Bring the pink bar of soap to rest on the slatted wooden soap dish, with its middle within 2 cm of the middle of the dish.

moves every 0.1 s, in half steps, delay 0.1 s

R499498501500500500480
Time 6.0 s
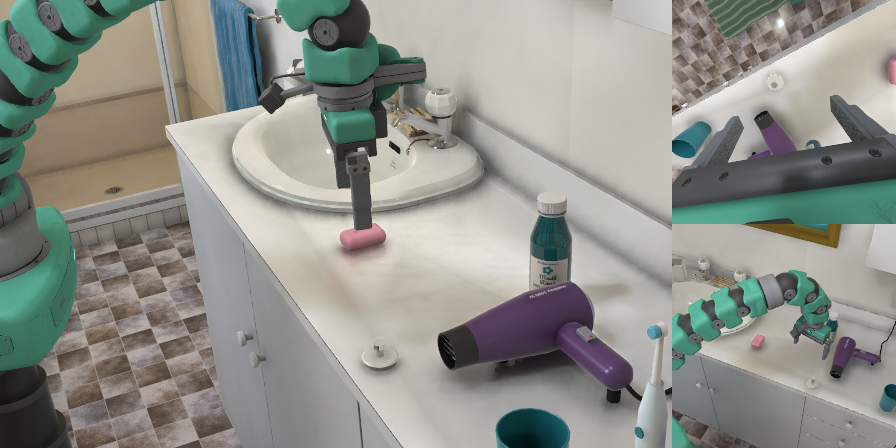C526 R495616494500600500484500599110e440544519

R499500508500502500500
R499504523499504499500
R497510545498514494500
R497516569495528491500
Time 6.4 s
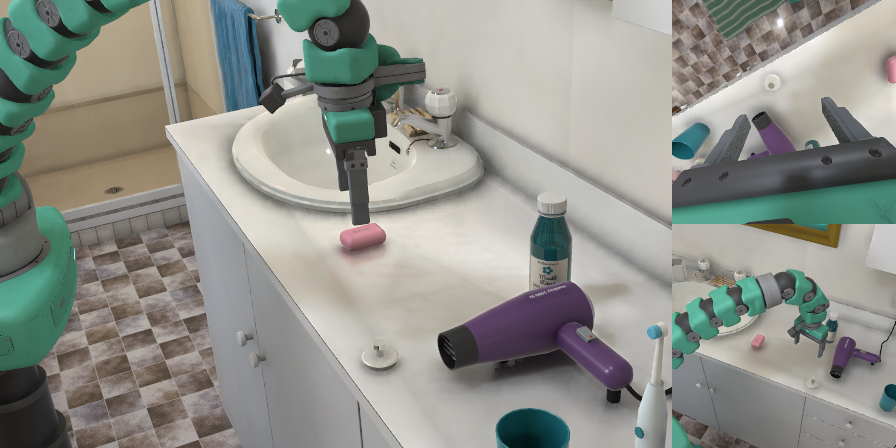C526 R495617497501600500486501599090e440543520

R498522588492538488500
R496526597492542485500
R494528599492544485500
R494528599492544485500
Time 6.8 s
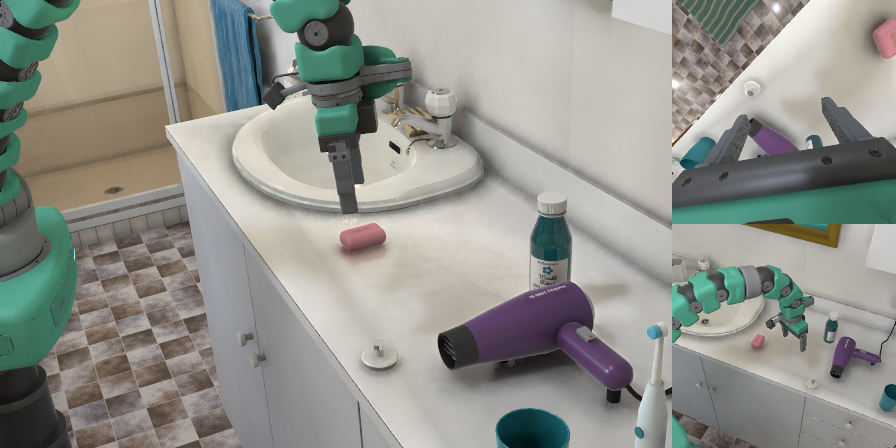C526 R494622516509599493514505599090e435538535

R497530599492544485500
R497528596491544484500
R496534597491544484500
R497536596492544485500
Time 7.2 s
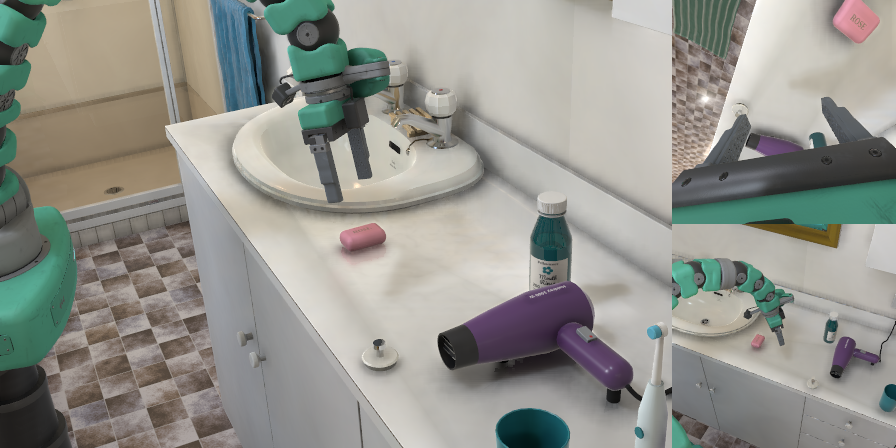C526 R493629537516597483546508589090e431538558

R497536593492544485500
R497538593492544485500
R499542592494544484500
R500548591494544484500
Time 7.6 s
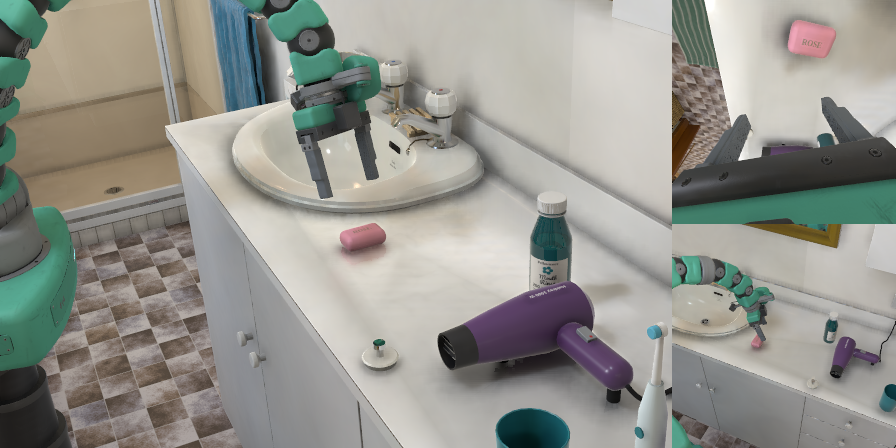C526 R493639559519593470575506566090e428549588

R499554581492542485500
R500562564494540487500
R500560540498530491500
R505548517499516496500
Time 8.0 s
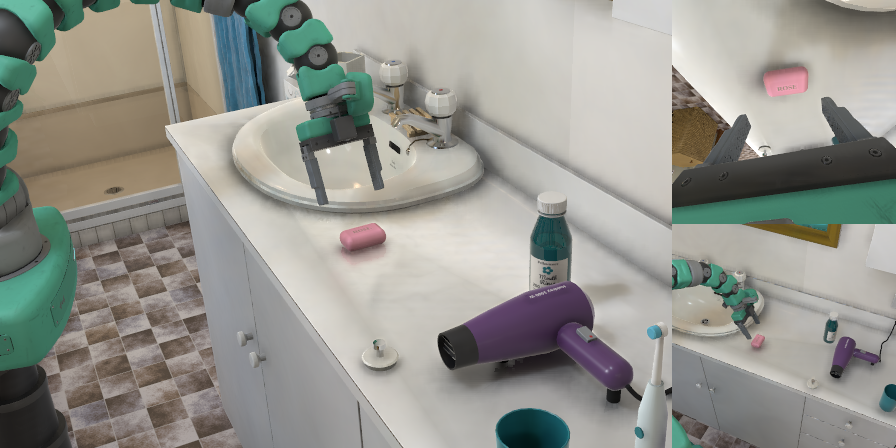C526 R493652573518590460591501542090e429563602

R503526500
R502508496
Re506490495
hold
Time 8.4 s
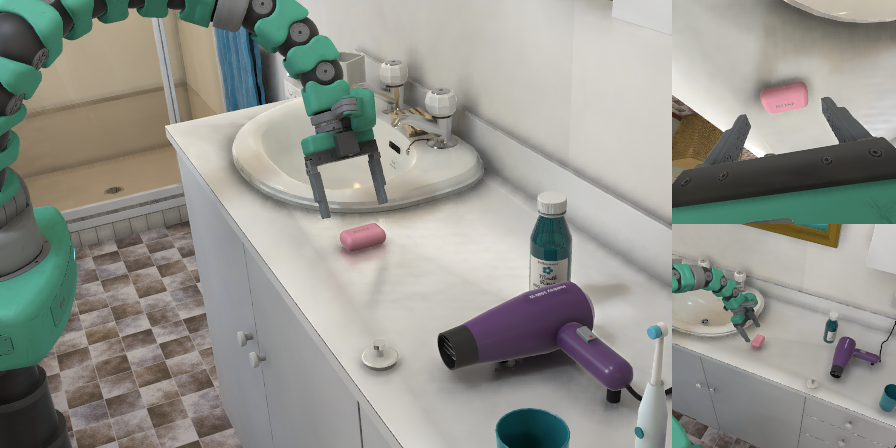C526 R494656573517590459592500540090e430566602

hold
hold
hold
hold
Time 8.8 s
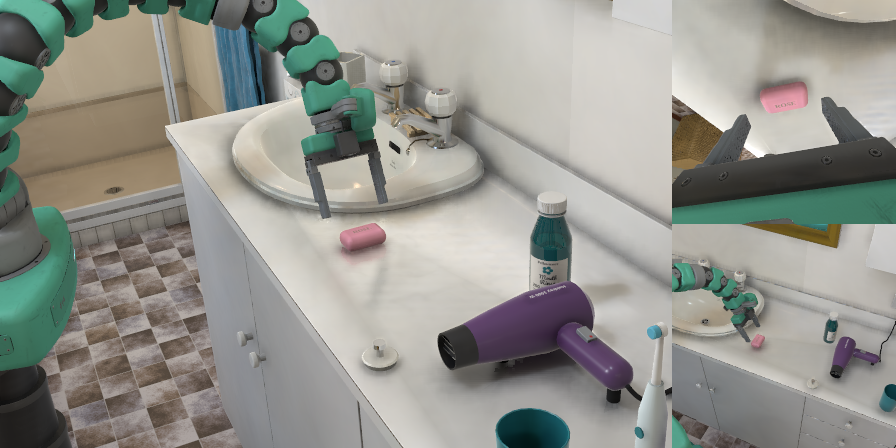C526 R494656573517590459592500540090e431565602

R497496500
R497494500
hold
hold
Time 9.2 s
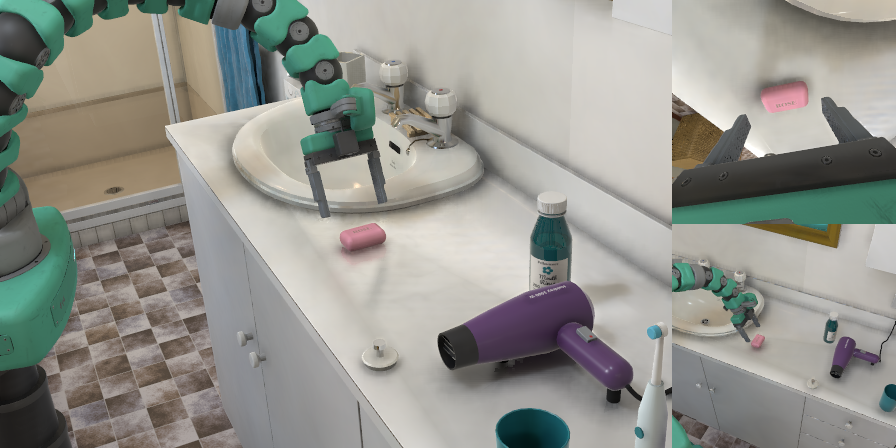C526 R494655573517590459592500540090e431565602

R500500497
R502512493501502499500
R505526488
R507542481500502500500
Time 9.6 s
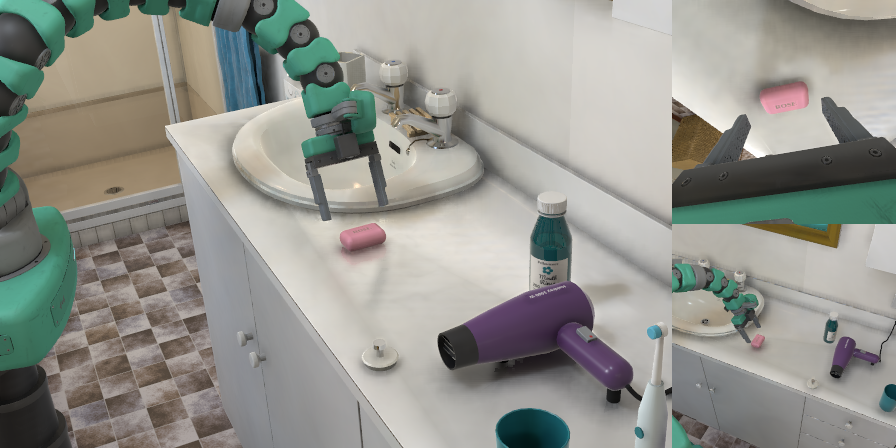C526 R494657572517590460592500539090e431566602

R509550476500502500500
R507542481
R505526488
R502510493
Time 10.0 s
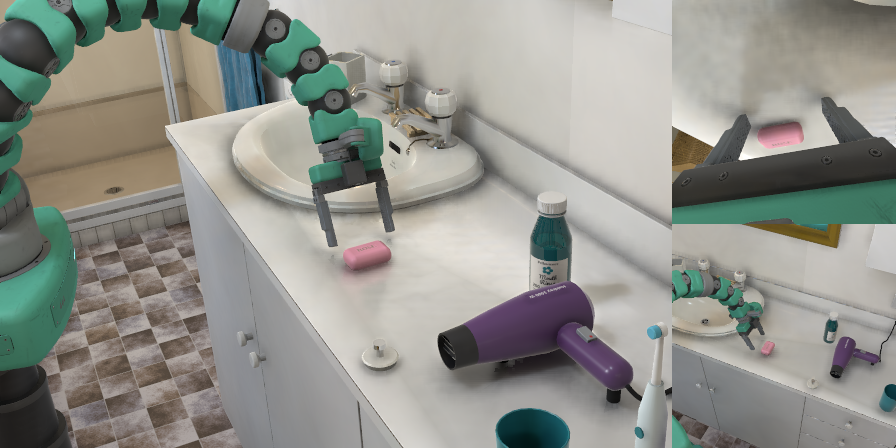C526 R496667568517590460592500538090e436572599

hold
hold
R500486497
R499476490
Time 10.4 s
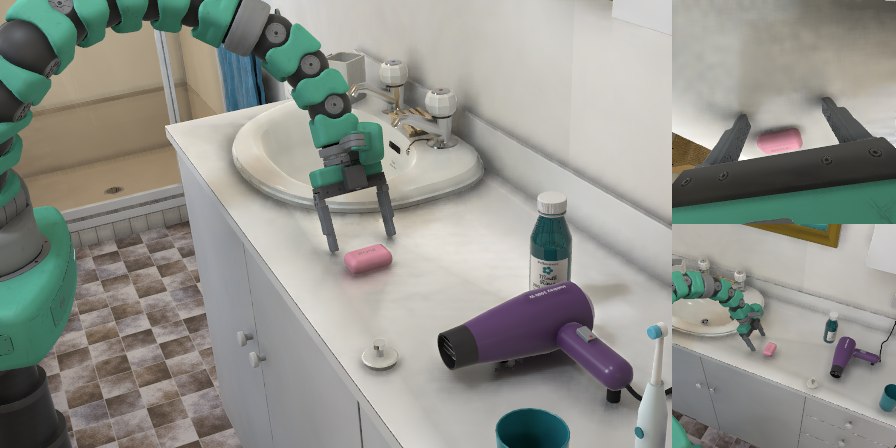C526 R496668567517590460592500538090e437573598

R500474470
R503480449
R505486437
R502494436
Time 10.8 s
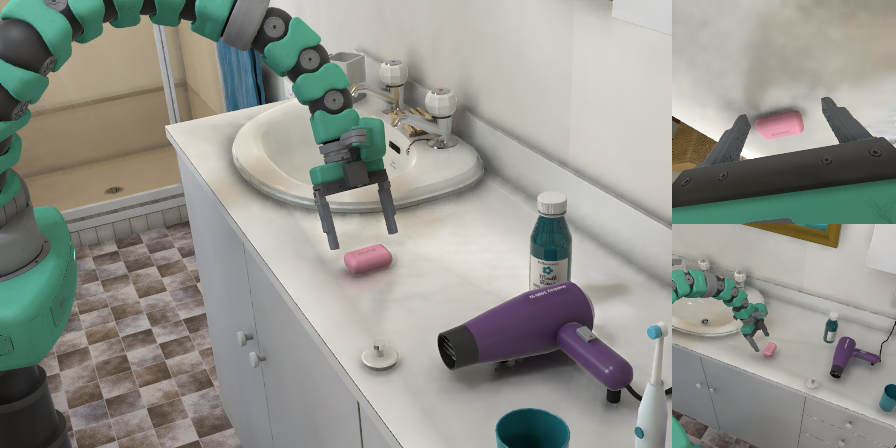C526 R497664560517590460592500538090e437569594

R502506445
R501516456
R500520476
R498518491
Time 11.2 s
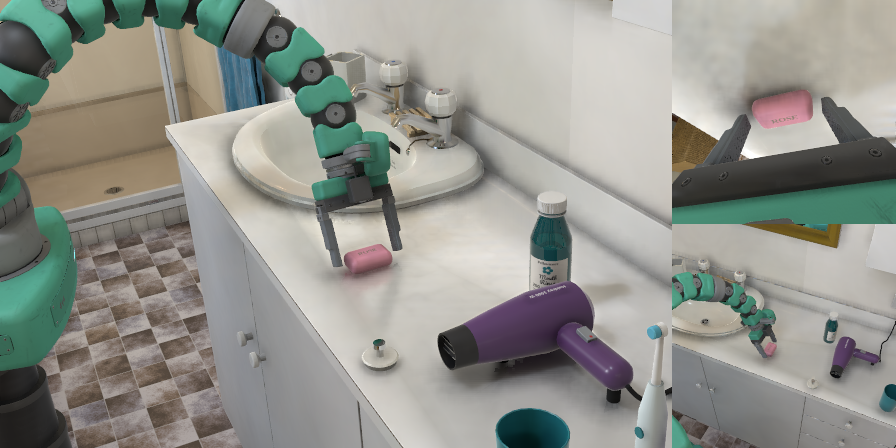C526 R498666549517590460592500538090e440569587

hold
hold
R500498500
hold
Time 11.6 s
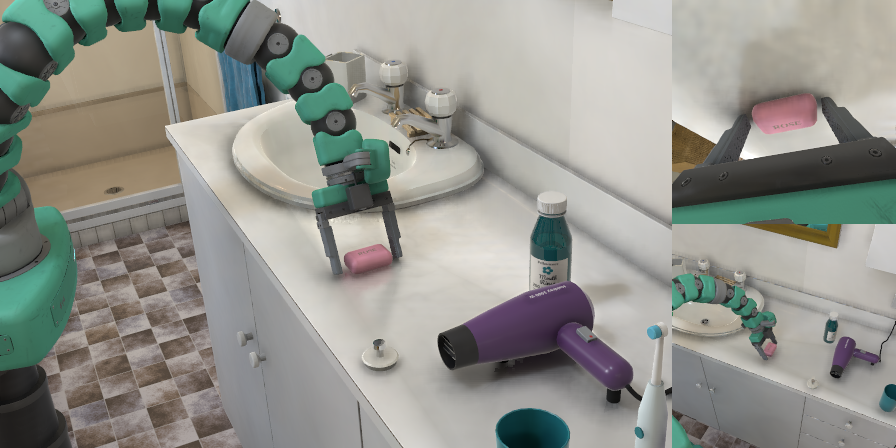C526 R498668549517590460592500538090e441571587

hold
hold
R499498499500500500475
hold
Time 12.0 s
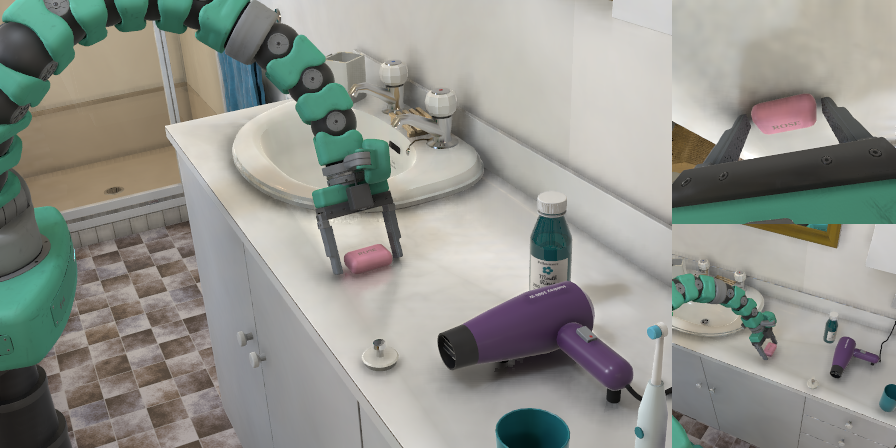C526 R498668549517590460592500538090e441571587

hold
hold
R499498501
R499498501500500500494
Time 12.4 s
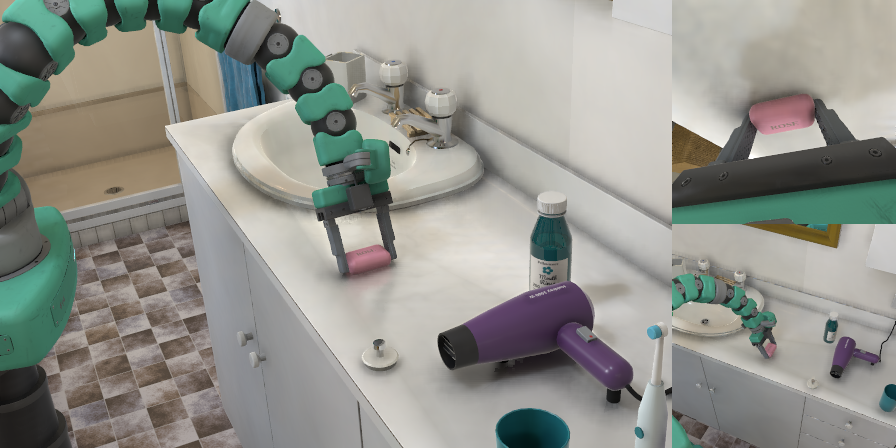C526 R498668549517590460592500538070e441571587

hold
hold
R500482500
R500460506500498500500
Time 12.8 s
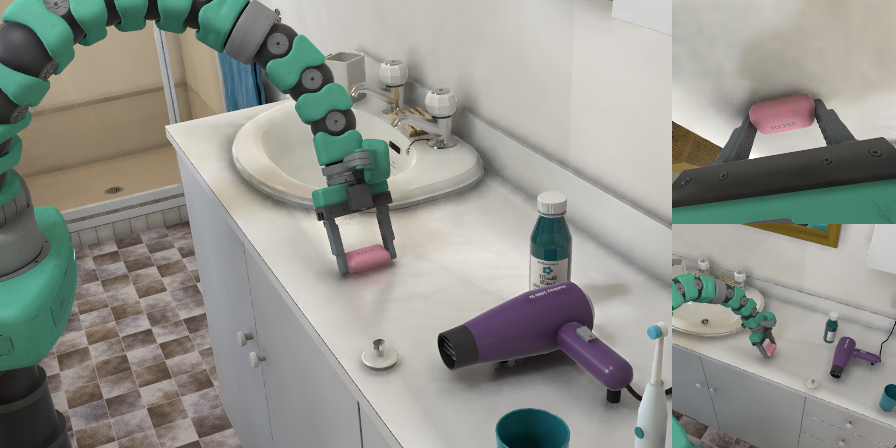C526 R498668549517590460592500538069e441571587

R500432521500490500500
R500412540499480501500
R503410564499470501500
R506420583500464500500
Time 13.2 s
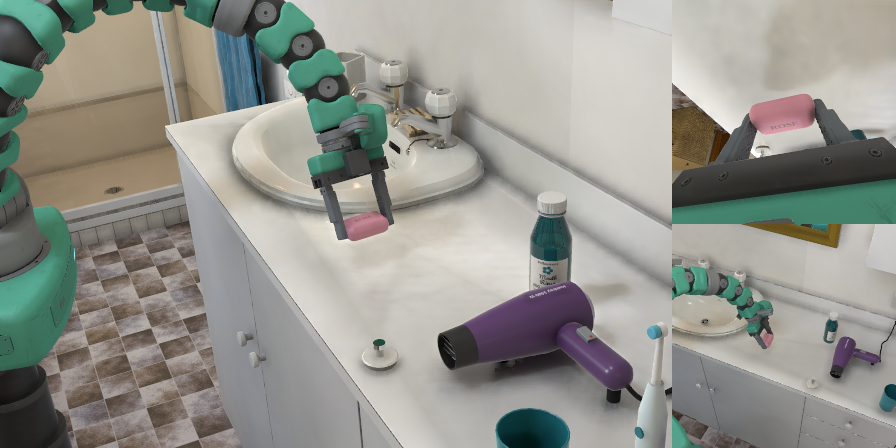C526 R498651557522590462586500551069e434559591

R508432597500460500500
R508444602500460500500
R509456610500460500500
R507464614500460500500
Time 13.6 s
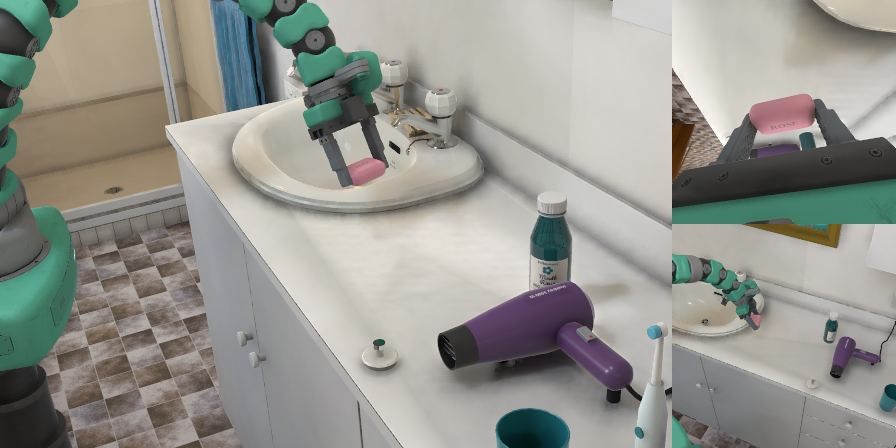C526 R499640576531590469571500571069e427553598

R509472615501460501500
R510476617503460500500
R513482617503460500500
R513486620501460499500
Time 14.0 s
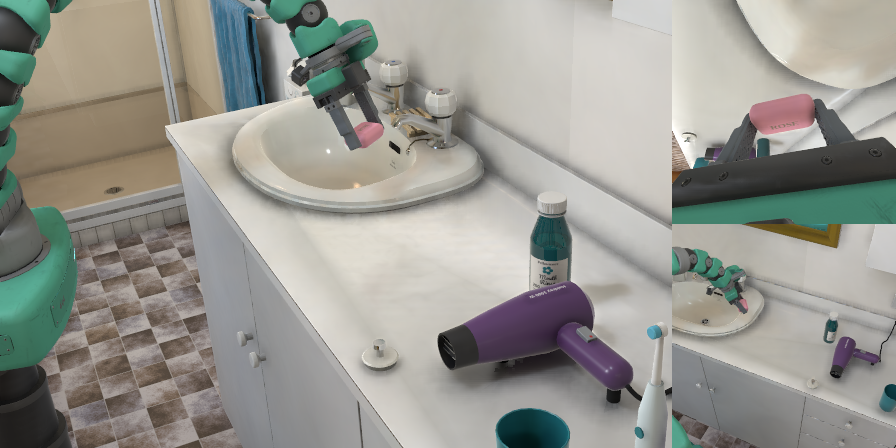C526 R501634603540590480544500590069e422550608

R515492620501460499500
R515494620501460501500
R520498619501460501500
R523502619503458500500
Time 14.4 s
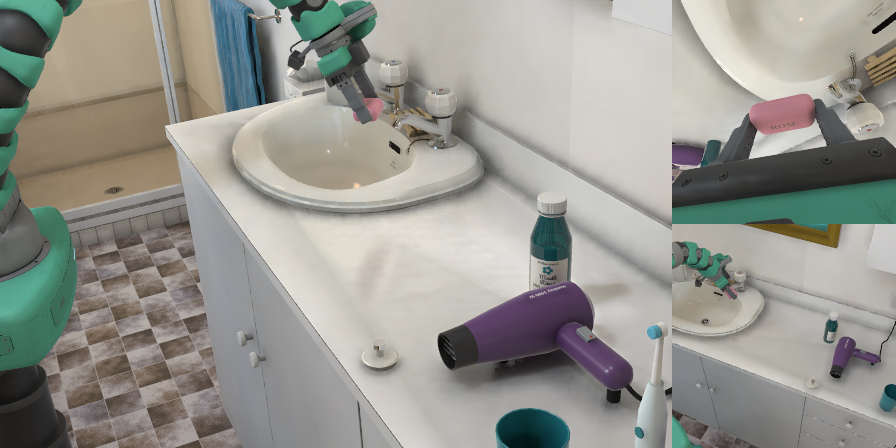C526 R505633629543590492516501599069e424552614

R524508618503458500500
R528508616503458500500
R534516614504460499500
R539520610504460499500
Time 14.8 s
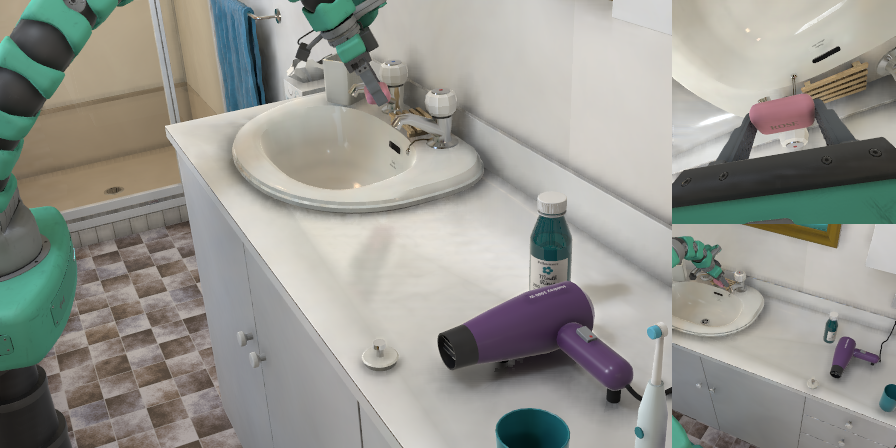C526 R510635653543590505486501599069e432560619

R545526599503466500500e567564521
R550528584503474500500e568564531
R546530558501486499500e552564529
R539520532
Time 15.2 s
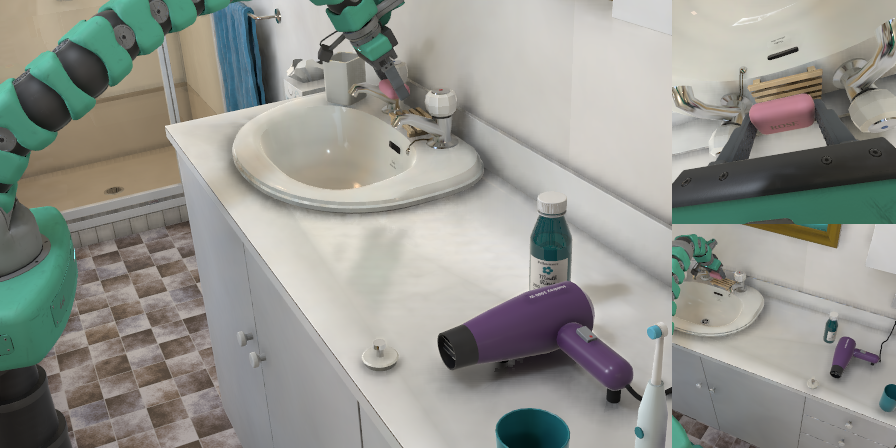C526 R520641671541590514468500595069e446574625

R523512514
hold
hold
hold
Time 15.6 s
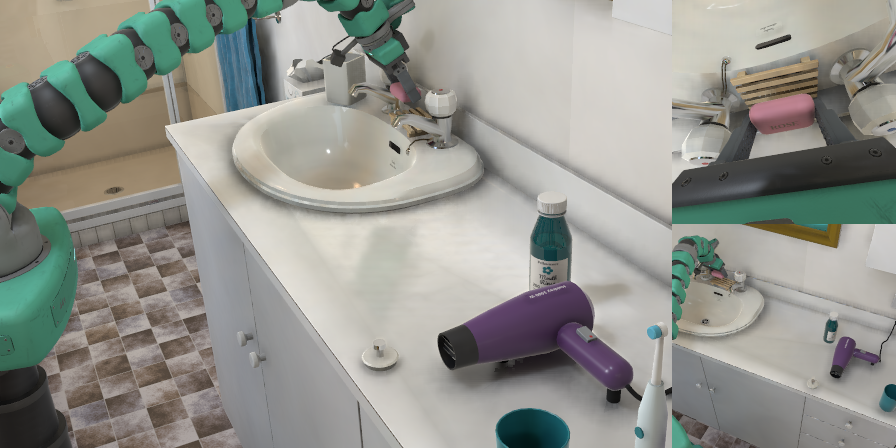C526 R523643673542590514468500595069e449579626

R507510499
R516524500501502499500
R520542501501504499500
R514548501
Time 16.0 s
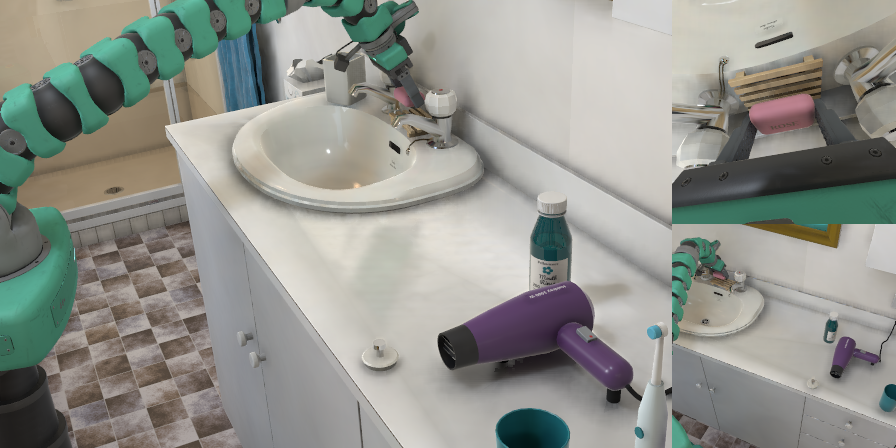C526 R525646673542590514469500595069e450582626

R507544499
R501526499
hold
hold
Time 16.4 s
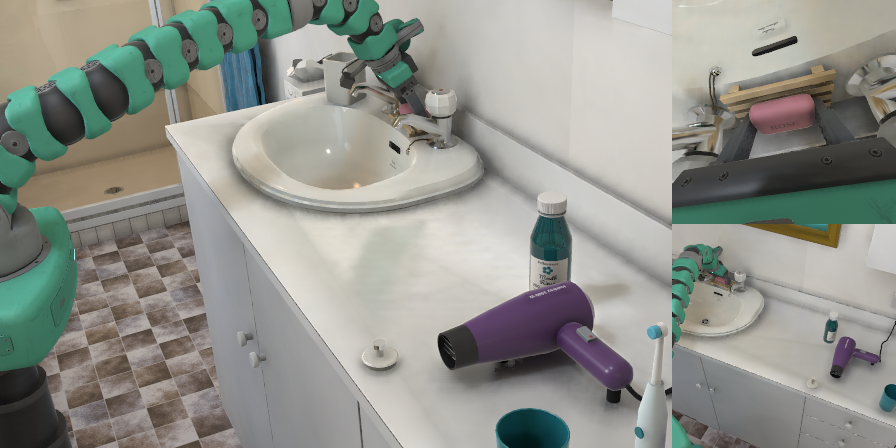C526 R527655673543589514470500595069e452588627

hold
R499498499500500500516
hold
hold
hold
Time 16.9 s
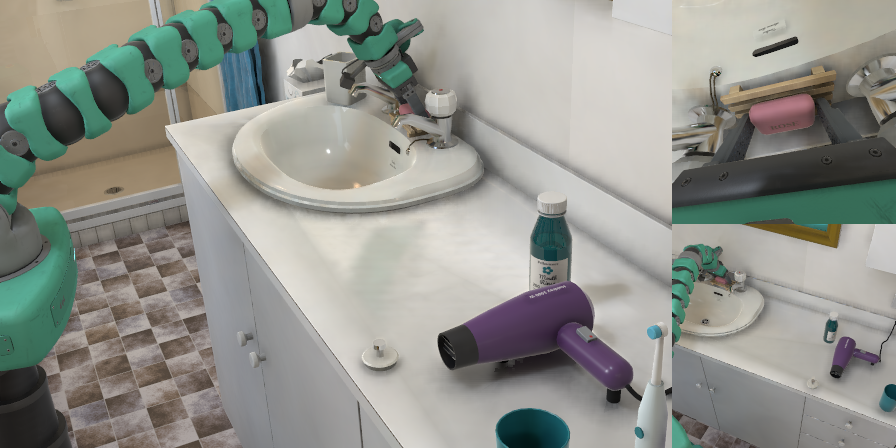C526 R527655673542590514469500595085e452588627

R497496500
R493484498
R486468496
R478444493
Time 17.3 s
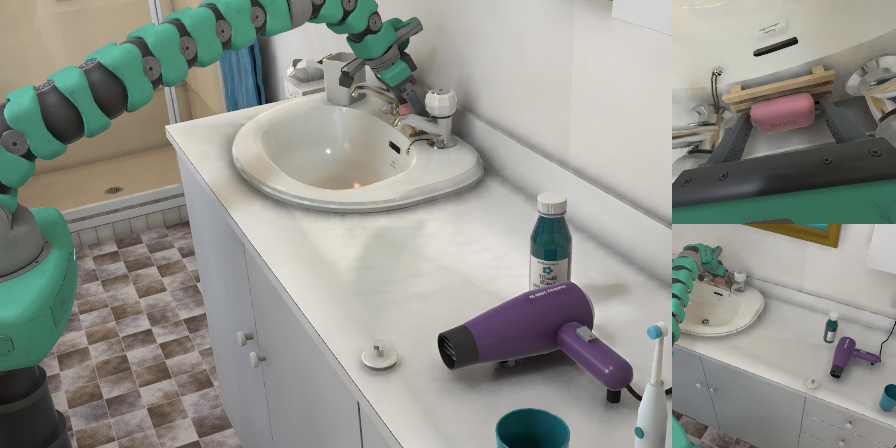C526 R526652672543589514469500595085e451585626

R468430491
R467418489
R468418491
R476434494
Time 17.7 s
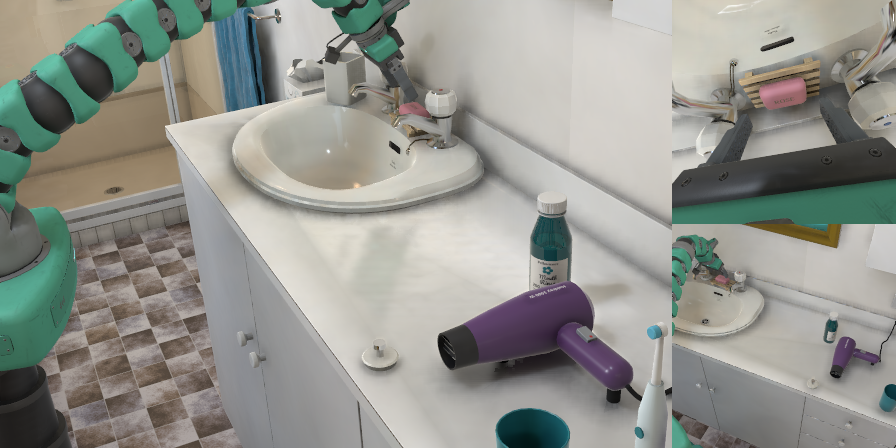C526 R520638671543589514469500595085e446574625

R483456496
R493482498
R496492498
hold
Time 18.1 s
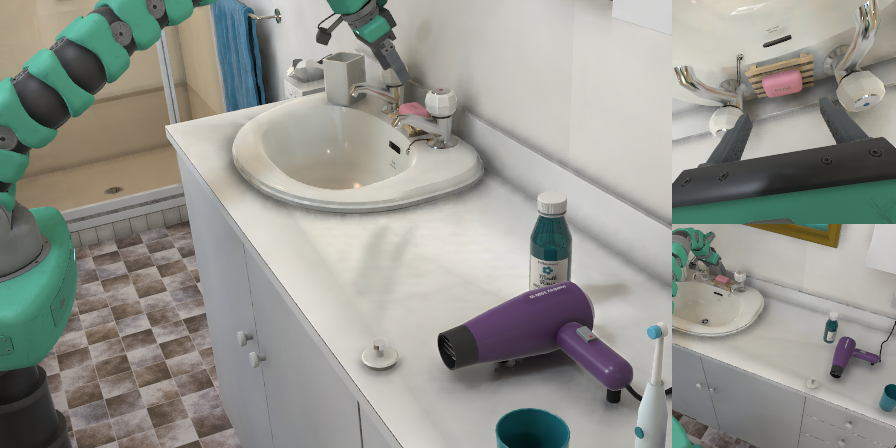C526 R518631670542589514469500595085e442567624

hold
hold
hold
hold
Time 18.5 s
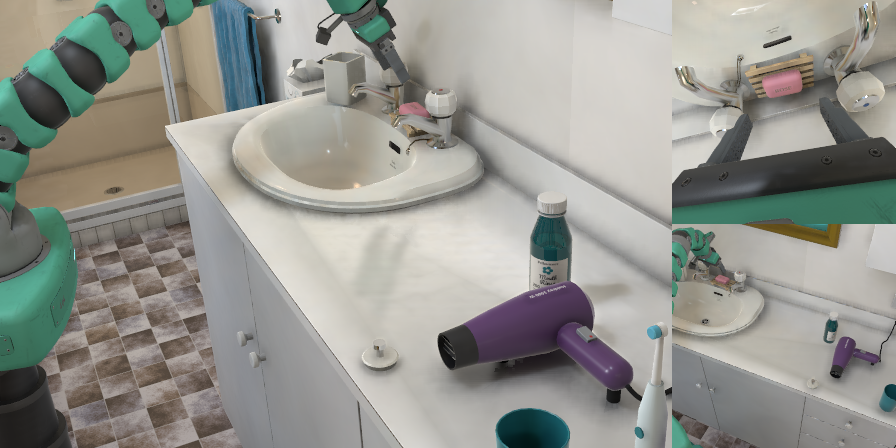C526 R517631670542590514469500595085e442567624

hold
hold
hold
hold
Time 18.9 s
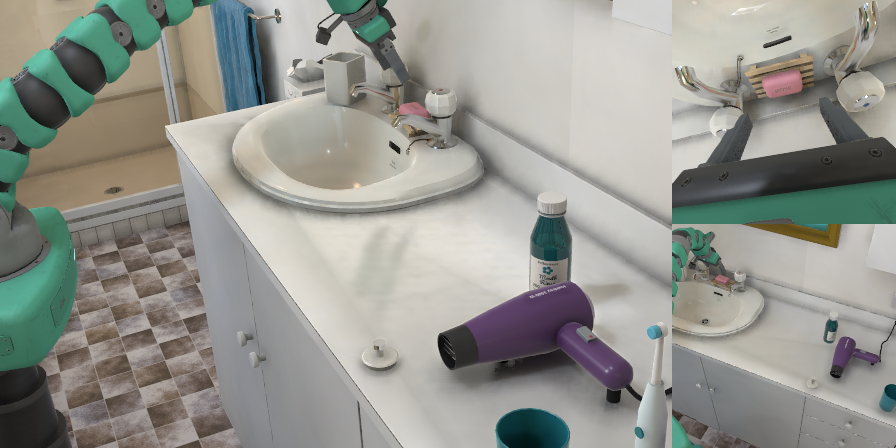C526 R517631670542590514469500595085e442567624

done
